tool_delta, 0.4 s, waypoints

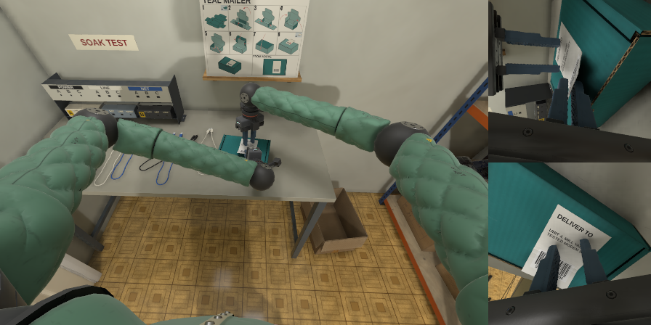R 21 638 689, -3 99 -17, 83 12 55, 28. L 13 641 617, -21 39 89, -8 91 -42, 7. Base. Head 10 48. Camera 736, 0 75 66, 100 0 0

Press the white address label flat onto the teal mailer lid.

R494496515500500500500 L496499472500500500502 B500500500
